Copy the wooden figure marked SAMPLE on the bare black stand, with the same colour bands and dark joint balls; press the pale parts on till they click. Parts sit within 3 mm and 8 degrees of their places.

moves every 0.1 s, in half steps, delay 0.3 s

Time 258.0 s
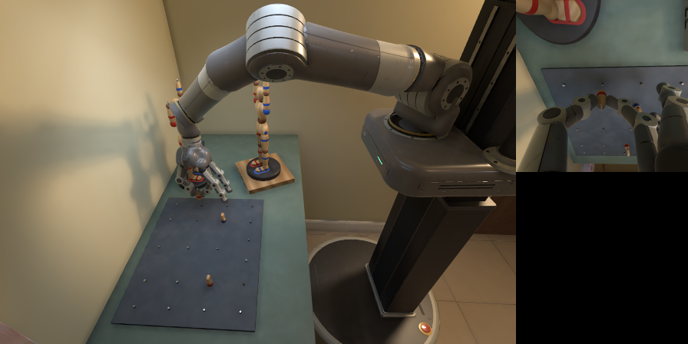C539 R442647418496598483599501484010t500481675i530598675m500515677r470599674e506525374

R500412500
R500414500
R500412500
R498412504
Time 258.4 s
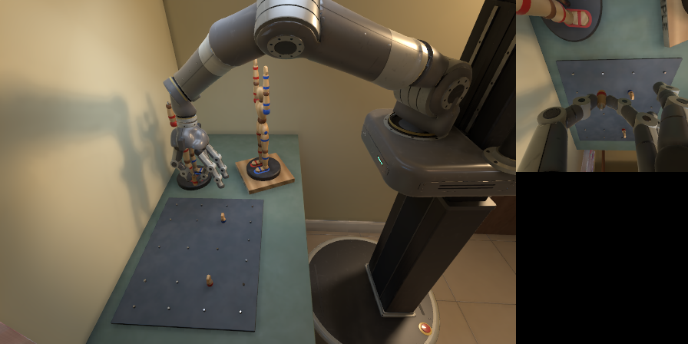C539 R442628418496598483599501484010t500481675i530595676m500515677r470596676e511514373

R491410517500504498500
R484408529500508498500
R475404546500512498500
R466400561498516498500
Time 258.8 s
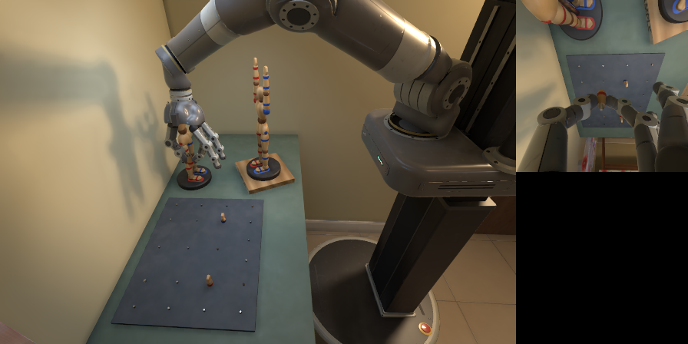C539 R441609419496599483599501483010t500481675i530595676m500515677r470596676e516504374

R463398569498518498500
R463400573500518498500
R463406569500516498500
R466420561500516498500
